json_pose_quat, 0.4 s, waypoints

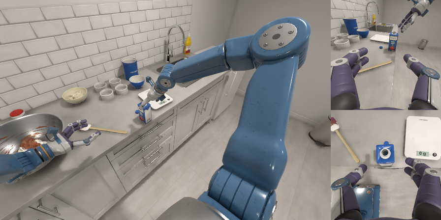R 588 -385 161, 54 4 -84, 6 -100 0, 86, tips 0 -52 146, 12 51 147, -12 51 147. L 634 -92 149, 17 -97 -17, -98 -18 1, 80, tips 0 49 146, 12 -48 147, -12 -48 147. Camera 139 -58 614, 52 -52 -68, -70 -72 1
{"right": {"position": [0.588, -0.385, 0.161], "rotation": [0.011, -0.959, -0.030, -0.280], "gripper": 0.086, "thumb": [0.000, -0.052, 0.146], "index": [0.012, 0.051, 0.147], "middle": [-0.012, 0.051, 0.147]}, "left": {"position": [0.634, -0.092, 0.149], "rotation": [0.414, 0.589, -0.490, 0.492], "gripper": 0.080, "thumb": [0.000, 0.049, 0.146], "index": [0.012, -0.048, 0.147], "middle": [-0.012, -0.048, 0.147]}}

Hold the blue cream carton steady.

{"right": {"position": [0.613, -0.384, 0.121], "rotation": [0.009, -0.961, -0.027, -0.276], "gripper": 0.061, "thumb": [0.000, -0.040, 0.146], "index": [0.012, 0.038, 0.147], "middle": [-0.012, 0.038, 0.147]}, "left": {"position": [0.635, -0.092, 0.149], "gripper": 0.081}}
